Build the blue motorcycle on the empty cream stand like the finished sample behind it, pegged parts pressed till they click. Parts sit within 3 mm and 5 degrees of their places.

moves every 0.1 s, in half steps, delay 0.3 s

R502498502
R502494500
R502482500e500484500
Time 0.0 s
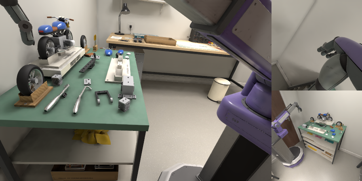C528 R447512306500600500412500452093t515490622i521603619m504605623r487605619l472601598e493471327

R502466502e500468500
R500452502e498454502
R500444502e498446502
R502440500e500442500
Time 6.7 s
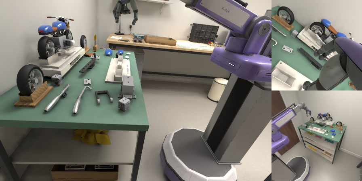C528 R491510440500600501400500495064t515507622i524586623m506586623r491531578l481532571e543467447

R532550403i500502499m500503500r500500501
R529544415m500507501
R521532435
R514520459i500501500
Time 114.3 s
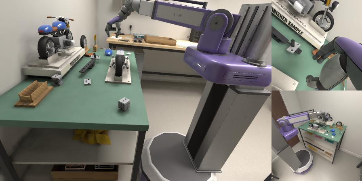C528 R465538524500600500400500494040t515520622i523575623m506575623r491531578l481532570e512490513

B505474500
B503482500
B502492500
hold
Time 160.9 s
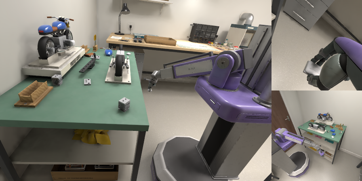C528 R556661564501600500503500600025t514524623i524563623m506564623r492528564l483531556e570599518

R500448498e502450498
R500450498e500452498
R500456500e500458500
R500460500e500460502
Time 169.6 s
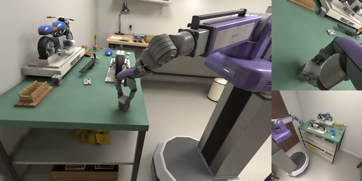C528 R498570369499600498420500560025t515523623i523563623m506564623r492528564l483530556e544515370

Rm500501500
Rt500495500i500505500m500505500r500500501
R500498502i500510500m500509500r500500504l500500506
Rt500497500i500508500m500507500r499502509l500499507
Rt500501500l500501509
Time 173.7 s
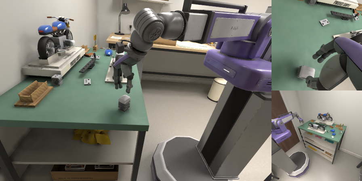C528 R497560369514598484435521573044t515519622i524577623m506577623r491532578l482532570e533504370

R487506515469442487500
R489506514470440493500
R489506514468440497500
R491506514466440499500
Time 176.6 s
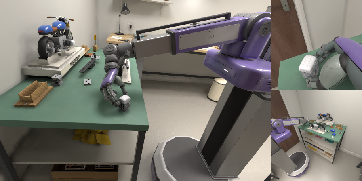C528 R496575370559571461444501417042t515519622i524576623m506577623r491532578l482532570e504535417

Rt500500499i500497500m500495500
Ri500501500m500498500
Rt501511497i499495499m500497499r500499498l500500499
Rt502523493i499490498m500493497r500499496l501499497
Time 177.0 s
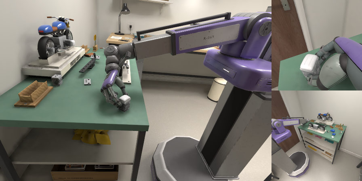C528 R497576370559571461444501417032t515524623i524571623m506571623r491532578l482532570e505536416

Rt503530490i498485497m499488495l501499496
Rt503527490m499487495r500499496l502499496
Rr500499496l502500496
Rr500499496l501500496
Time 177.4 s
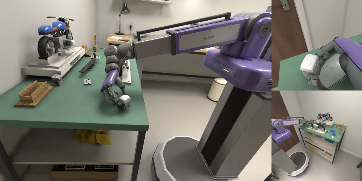C528 R497576370559571461444501417030t515525622i524570623m507570623r491531576l482532568e505536416

Rr500499496l501499496
Rr500499496l500499496
Rr500499496l500500496
R500488502500500502500
R500468506498500504500r500499496
R501446522496502512500r500500496l500500498
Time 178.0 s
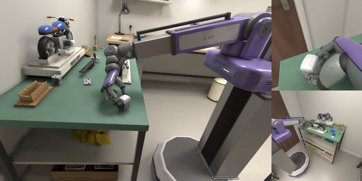C528 R497576370559571461444501417029t515526622i523569623m506569622r492530571l484530561e505536416

R502428548493502528500
R505418576494504544500r500500496
R508420596496508556500
R512426608502510560500
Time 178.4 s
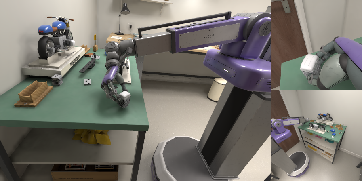C528 R496570372556572460444498417029t515526622i523569623m506569622r492529567l483531558e506531418

R517434611508508558500
R517440613512502556500
R517446617514494553500
R515452619516486549500
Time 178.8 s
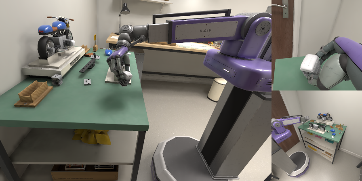C528 R496555390524586456445475420029t515526622i523569623m506569622r492528564l483531556e521516434

R515458621514478543500
R513464618516478539500
R513470612518484539500
R514476606522490539500
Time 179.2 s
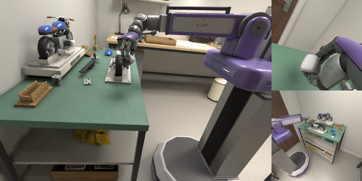C528 R498543414490593464459463416029t515526622i523569623m506569622r492528564l483531556e535505451

R514482610524492539500
R513490616526492539500
R511498622530492537500
R511512624531492535500
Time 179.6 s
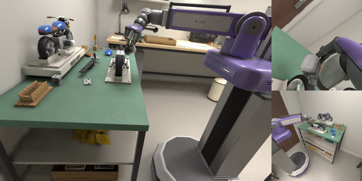C528 R500537437467590472480465409029t515526622i523569623m506569622r492528564l483531556e541500467

R509530622533490533500
R504546604531490529500
R499556580527492523500
R498554552521494515500
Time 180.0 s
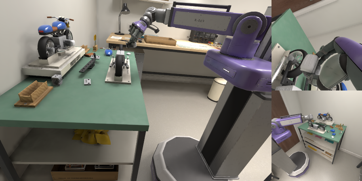C528 R501536462444582486493479402029t515526622i523569623m506569622r492528564l483531556e548499483

R497544528516496509500
R498536512
R496534504504498502500
R496528500
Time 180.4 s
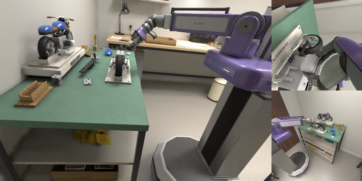C528 R501546480431572496501496400029t515526622i523569623m506569622r492528564l483531556e551506493

hold
hold
hold
hold
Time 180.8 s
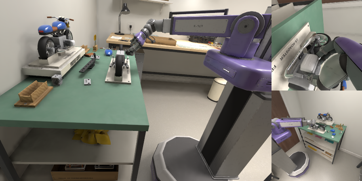C528 R500553481429571498503501400029t515526622i523569623m506569622r492528564l483531556e550511494

hold
R500500498
hold
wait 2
R500498502494502498500
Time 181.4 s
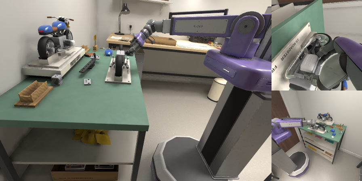C528 R500553481430571498503501400029t515526622i523569623m506569622r492528564l483531556e550512494

R500498502486502499500
R498500504484500499500
R498500504486500499500
R494500502492500498500
R494500498
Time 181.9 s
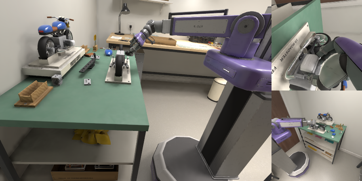C528 R499553481430571496502496400029t515526622i523569623m506569622r492528564l483531556e550513495

R496502498
R498502498
R500504500
R500506500
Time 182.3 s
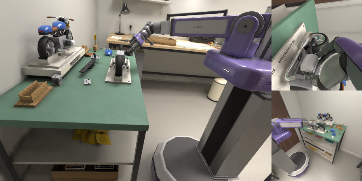C528 R498554482431572491502490401029t515526622i523569623m506569622r492528564l483531556e548514498

R500504502
R500500502502500500500
R500500498514500499500
R500504494524500501500
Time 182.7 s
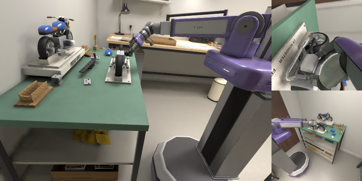C528 R498555482431572491502490401029t515526622i523569623m506569622r492528564l483531556e548515498

R502506494520502501500
R500508498t502526491
R500506500
hold
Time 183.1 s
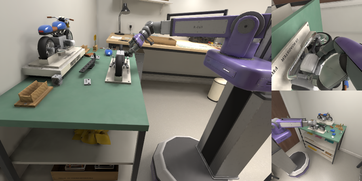C528 R498555481431572497503498400029t515526622i523569623m506569622r492528564l483531556e549513495

R500500500
hold
hold
R500510500
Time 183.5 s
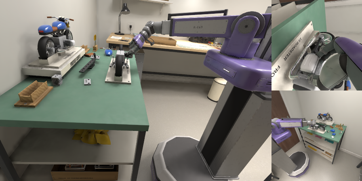C528 R498557481430572500502502400029t514526622i523569623m506569622r492528564l483531556e549514493

R500520500500498500500
R500524500
R500522500
R500514500
hold
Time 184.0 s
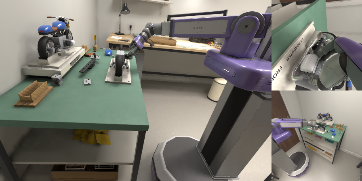C528 R498559481430572500502502400029t514525622i523569623m506569622r492528564l483531556e549515493

hold
hold
Rt501514496i500493499m500494498r500500499
Rt500501500i500501500m500501500r500500499
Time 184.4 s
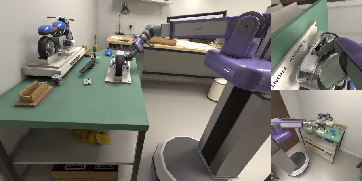C528 R499562481430572500502502400030t514525622i524569623m506569622r492528564l483531556e549518493

Rt500499500r499500500
Rm500501500r499500500
Rt500499500i499500500r500500499
Rt500499500i500501500m500501500r500500499
Rt500494500i500505500m500505500r501500500l500500501
Rt501492500i501507500m500507500r500501505l500500505
Ri500505500r500501506l500499507
Rt502493500i500501500m500502500l500501507
Rt503493500m500499500r499502506l500501505
Rt503494501r499502505
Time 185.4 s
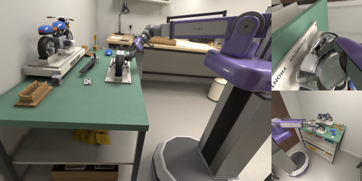C528 R498562481430572500502502400038t514522622i523575623m506575622r492528566l483531557e549518493

Rt503494501r499502504l500501507
Rr500501503l500501506
Rt504495501
R502498502r500500501
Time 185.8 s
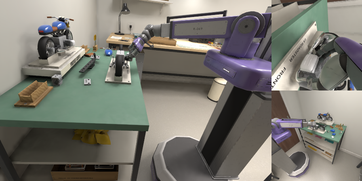C528 R498562481430572500503502400043t514519621i523576623m506577622r491531574l482531564e549518493

R514486501t504495502l500501502
R528472501t504493501i500502500m500502500
R530464497498502498500t500498500
R522460491498504496500t498502499
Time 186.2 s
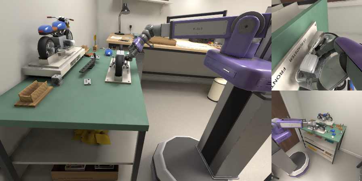C528 R499561481430572500503502400043t514519621i523576623m506576622r491532578l482532569e549518493

R497454476495510486500
R470446459493518476500t498503500
R437446438495530464500
R415448423496538456500
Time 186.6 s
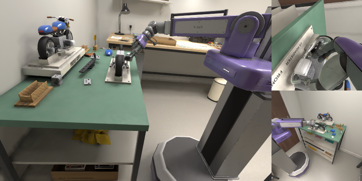C528 R504555480432573500501501400049t517514622i523578623m506578622r491532578l482532570e554512492

R403458416498546456500
R395470416500552458500
R393482416504558462500
R389492416507562468500
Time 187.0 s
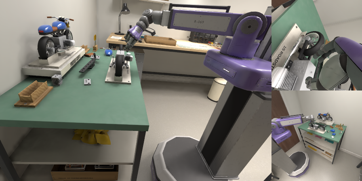C528 R494545469452587509482500402046t515517622i523578623m506578622r491532578l482532570e541499480

R391502416507562476500
R391508416509564484500
R393514416510566492500
R395520418508564500500
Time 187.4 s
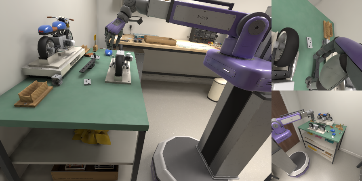C528 R473541452486596524447513416046t515517622i523578623m506578622r491532578l482532570e516490458

R397528422506558508500
R399534422505556514500
R405538424503550518500
R407542426501546522500
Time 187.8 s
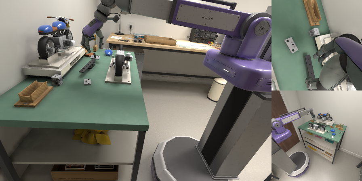C528 R452544435507595532417523450046t515517622i523578623m506578622r491532578l482532570e494490435

R415544431497540524500
R428542441495532522500
R448534456495520518500
R465526471497512514500
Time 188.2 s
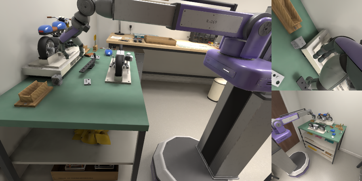C528 R431551419509595530402514484046t515517622i523578623m506578622r491532578l482532570e478498414

R486514489498506508500
hold
R502500502
hold
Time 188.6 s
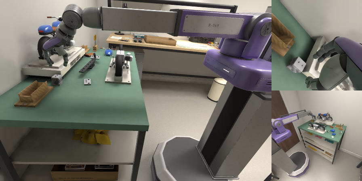C528 R419558408502596526400502501046t515517622i523578623m506578622r491532578l482532570e471507402

hold
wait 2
R504496504
hold
hold
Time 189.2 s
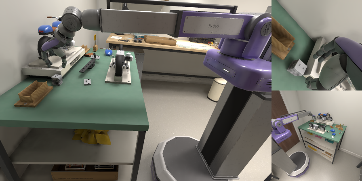C528 R418559408501597526400500502046t515517622i523578623m506578622r491532578l482532570e471508402

hold
R496520496
R492544490500498500500
R490556490
